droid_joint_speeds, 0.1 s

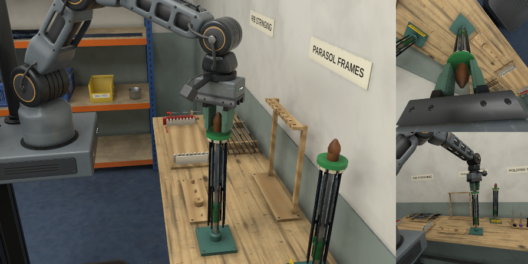R joints 36 31 79 0 70 -86, 482 -308 326, 0 -1 -100, -77 64 0, 30. Torso joints 523. Camera 296 -1070 654, 17 90 -41, 98 -18 0

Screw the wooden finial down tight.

[0.00, -0.02, 0.03, 0.00, -0.01, -2.10, 0.68, 0.000]
